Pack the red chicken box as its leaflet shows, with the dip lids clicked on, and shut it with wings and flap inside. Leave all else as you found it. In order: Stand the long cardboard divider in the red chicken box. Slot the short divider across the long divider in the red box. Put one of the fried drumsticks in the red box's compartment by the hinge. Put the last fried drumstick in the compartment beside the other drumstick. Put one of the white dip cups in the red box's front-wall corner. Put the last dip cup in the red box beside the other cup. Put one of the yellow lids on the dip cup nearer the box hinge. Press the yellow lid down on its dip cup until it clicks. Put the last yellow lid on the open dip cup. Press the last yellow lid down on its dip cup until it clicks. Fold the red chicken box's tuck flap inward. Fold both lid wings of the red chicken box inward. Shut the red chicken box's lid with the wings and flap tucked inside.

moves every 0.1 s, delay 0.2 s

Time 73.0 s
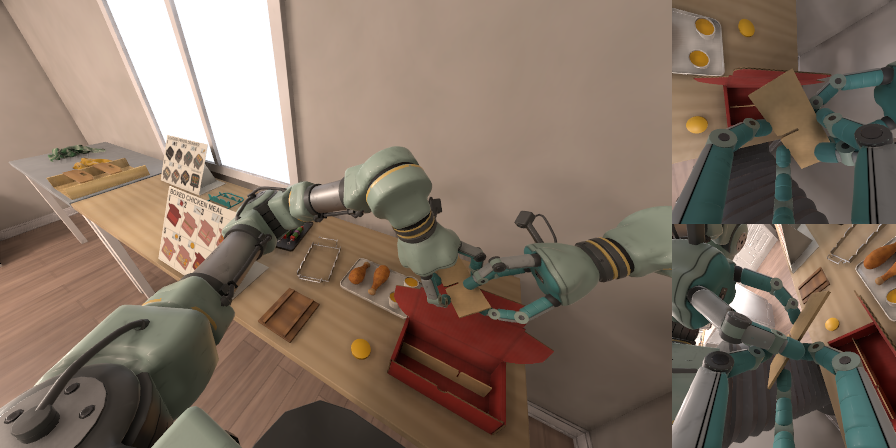C535 R559581316416553508553585500028t500478646i519511646m481511647e630567247 L549584322553585501585447501048t500549648i519487647m480487648e462566350 E530535

Rt500504500i496497500m505498500
Rt500504500i496497500m505497500
Rt500504500i496498500m505497500
Rt500504500i496498500m505497499
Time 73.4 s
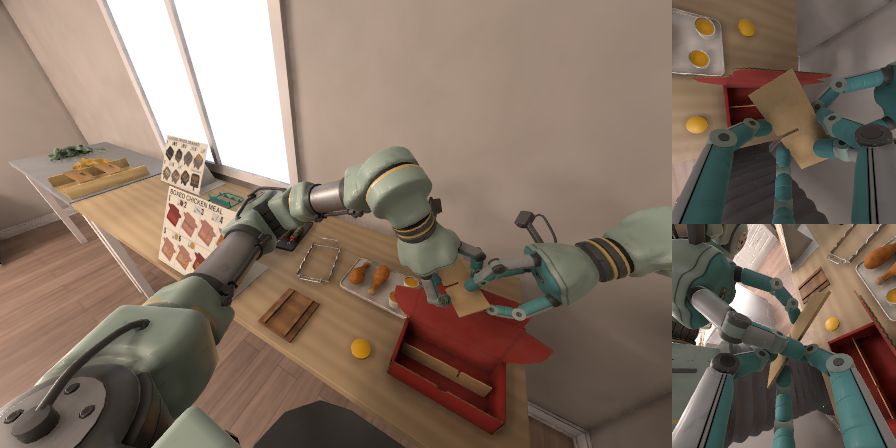C535 R559581316416553508553585500016t500484646i514508647m487508647e630567247 L549584322553585501585447501048t500549648i519487647m480487648e462566350 E530535

Rt500504500i496497500m506497499
Rt500504500i495497500m501499499
Rt500499500i495497500
Ri494496499
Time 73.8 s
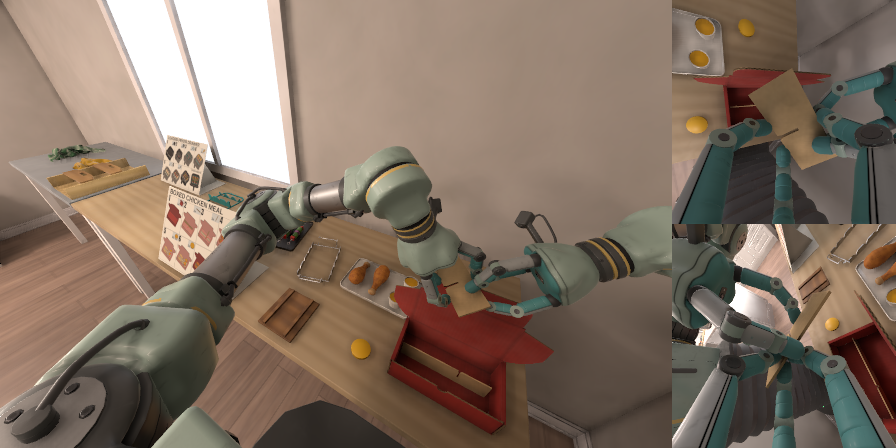C535 R559581316416553508553585500007t500488647i510506647m491506647e630567247 L549584322553585501585447501048t500549648i519487647m480487648e462566350 E530535

Rt500505498i495496497m506495497
Rt500510496i491494493m511493494
Rt500513494i487492489m515491491
Rt500511494m513492492
